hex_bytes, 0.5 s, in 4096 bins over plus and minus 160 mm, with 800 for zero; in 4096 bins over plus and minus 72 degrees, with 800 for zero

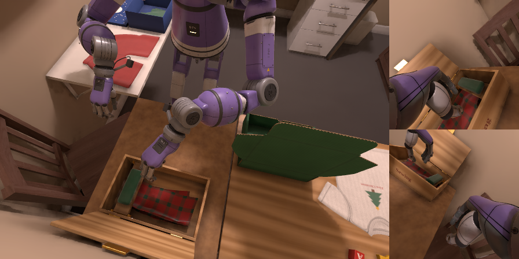R -292 625 414, -2 100 -7, -24 -7 -97, 22, tips 15 28 124, 21 65 125, 4 65 125, -12 66 122. L -108 613 187, -9 96 -26, 70 25 67, 27, tips 15 -26 124, 21 -68 126, 4 -68 125, -12 -69 122. Base. Camera 1527, 3 88 48, 100 -3 0

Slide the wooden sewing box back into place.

800800800800800800C5180080080080080080080080080080080080079B9517F17D37F55E4B57800800800800800800800800800800800800800800800
